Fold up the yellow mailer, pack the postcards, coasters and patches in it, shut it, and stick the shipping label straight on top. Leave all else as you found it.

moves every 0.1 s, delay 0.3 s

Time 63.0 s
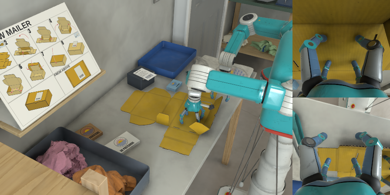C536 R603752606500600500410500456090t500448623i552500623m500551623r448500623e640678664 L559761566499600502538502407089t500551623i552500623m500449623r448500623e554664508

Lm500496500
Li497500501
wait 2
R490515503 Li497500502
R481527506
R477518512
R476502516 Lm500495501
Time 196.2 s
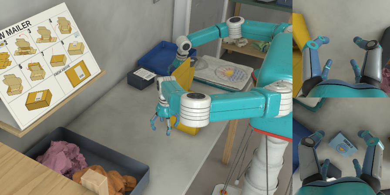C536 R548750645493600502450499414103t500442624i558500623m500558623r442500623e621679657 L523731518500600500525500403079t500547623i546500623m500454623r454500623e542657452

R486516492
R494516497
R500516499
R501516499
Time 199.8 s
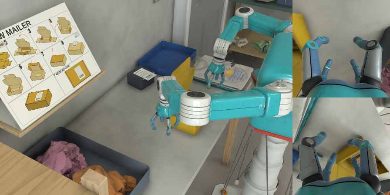C536 R591736610493600502449498414090t500446623i530500623m500550623r475500623e631671667 L523731518500600500525500403080t500547623i546500623m500454623r454500623e542656452

R466501458i495500500r506500500
R466501458i495500500r506500500
R474500468i495500500r506500500
R488499485i495500500r506500500
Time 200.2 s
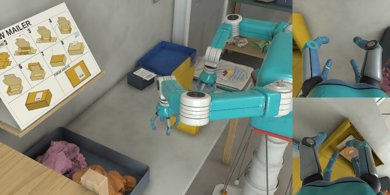C536 R575737588494600502448499415090t500446623i523500623m500550623r482500624e613674650 L523731518500600500525500403080t500547623i546500623m500454623r454500623e542656452

Ri495500500r506500500
Ri495500500r507500499
Ri494500500r507500499
Ri494500500
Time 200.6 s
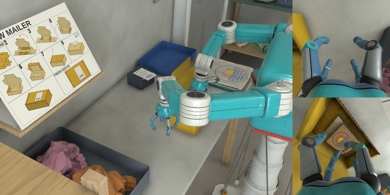C536 R565738575494600503448499415090t500446623i518500623m500550623r489500624e605676635 L523731518500600500525500403080t500547623i546500623m500454623r454500623e542656452

Ri494500500
Ri494500500
Ri494500500
Rt500503500i495500499
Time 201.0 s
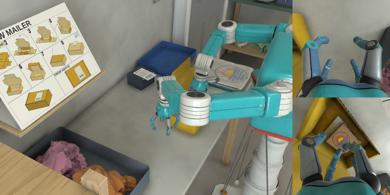C536 R565738575493600502448498415090t500446623i512500624m500550623r496500623e605676635 L523731518500600500525500403080t500547623i546500623m500454623r454500623e542656452

Rt500510500i491500495m500491500r509500495
Rt500506500i495500499m500496500r501500500
Rt500505500i496500499m500495500
Rt500505500m500495500
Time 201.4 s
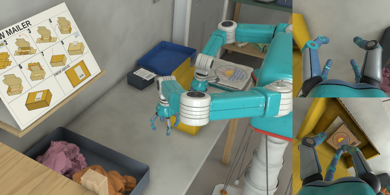C536 R565738575493600502448498415090t500447623i507500624m500550623r496500624e605676635 L523731518500600500525500403080t500547623i546500623m500454623r454500623e542656452

Rr502500499
Rt500505500m500495500
Rt500505500m500495500
Rt500505500m500495500
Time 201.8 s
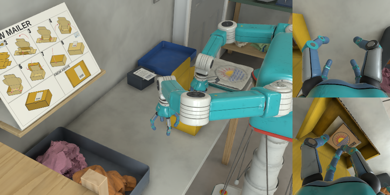C536 R565738575493600502448498415076t500455624i506500625m500544623r495500625e605676635 L523731518500600500525500403080t500547623i546500623m500454623r454500623e542656452

Rt500505500m500495500
Rt500506500m500495500
Rt500506500m500494500
Rt500506500m500494500
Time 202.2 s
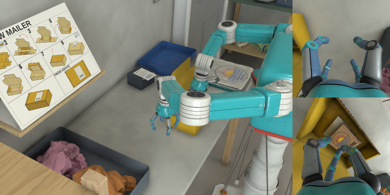C536 R565738575493600502448498415064t500461624i506500625m500538623r495500625e605676635 L523731518500600500525500403080t500547623i546500623m500454623r454500623e542656452

Rt500506500m500494500
Rt500506500m500494500
Rt500506500m500494500
Rt500506500m500494500
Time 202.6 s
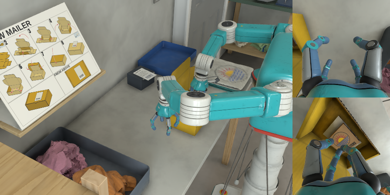C536 R565738575493600502448498415051t500468624i506500625m500532623r495500625e605676635 L523731518500600500525500403080t500547623i546500623m500454623r454500623e542656452

Rt500506500m500494500
Rt500506500m500494500
Rt500506500m500494500
Rt500506500m500494500
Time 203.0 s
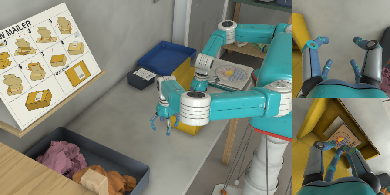C536 R565738575493600502448498415037t500476624i506500625m500525624r495500625e605676635 L523731518500600500525500403080t500547623i546500623m500454623r454500623e542656452

Rt500506500m500494500
Rt500506500m500494500
Rt500506500m500494500
Rt500506499m500493499
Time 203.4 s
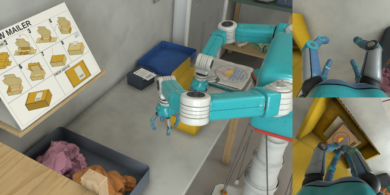C536 R565738575493600502448498415023t500483624i506500625m500519624r495500625e605676635 L523731518500600500525500403080t500547623i546500623m500454623r454500623e542656452

R503498502t500499499i506500498m500499499r493500498
R514497516t500489499i515500498m500509499r483500499
R527497530t500481499i523500499m500518499r476500499
R532497537t500478500i528500500m500525500r471500500e525494539
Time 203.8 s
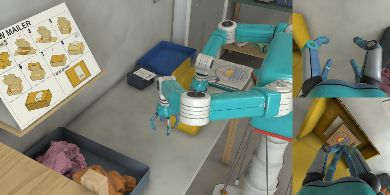C536 R565738575493600502448498415009t500489624i506500625m500512624r495500625e605676635 L523731518500600500525500403080t500547623i546500623m500454623r454500623e542656452

R533497537t500474500i530500500m500528500r471500500
R533497536t500473500i530500500m500529500r471500500
R532497537t500476500i525500500m500525500r475500500
R529497539500499500500m500516500
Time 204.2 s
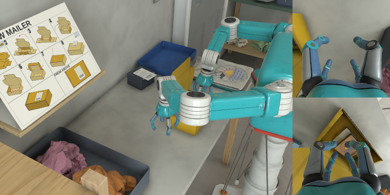C536 R574737587493600502448498415040t500472623i525500623m500526623r475500623e612674648 L523731518500600500525500403080t500547623i546500623m500454623r454500623e542656452

R526498541
R519499544
R512499546
R503498546
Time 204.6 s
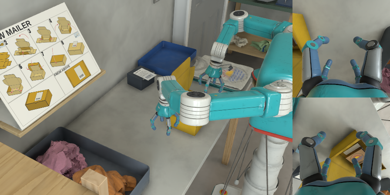C536 R587736604493600502448498414099t500443623i556500624m500556623r444500624e627672664 L523731518500600500525500403080t500547623i546500623m500454623r454500623e542656452

R494498546
R484499544501499500500
R477499541e501495500
R469498535
